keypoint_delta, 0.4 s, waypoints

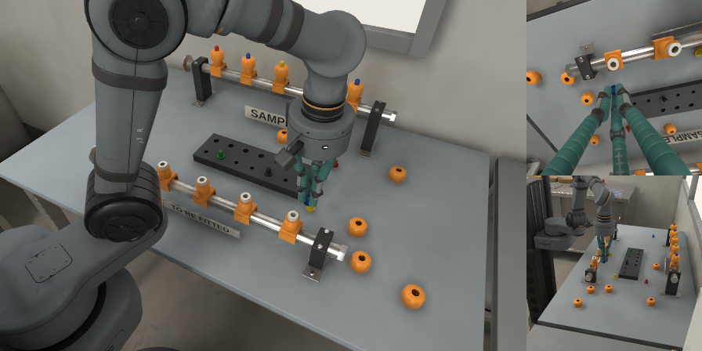R 91 489 426, 1 100 1, -100 1 -4, 10. Base. Camera 600, 0 71 70, 100 -1 0

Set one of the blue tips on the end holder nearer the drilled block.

R478458474495499499504499499 B500500500
